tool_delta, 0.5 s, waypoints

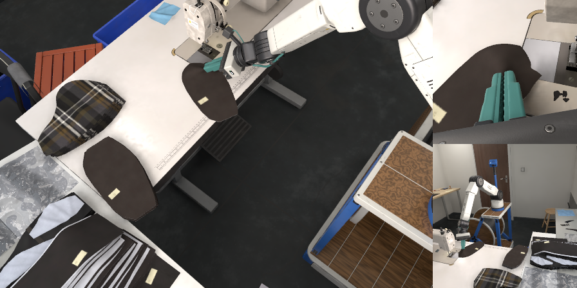R -61 927 787, -79 58 19, 23 0 97, 2. Camera 1723, -4 88 48, 100 4 0

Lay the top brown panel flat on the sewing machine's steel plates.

R485504511498501497540
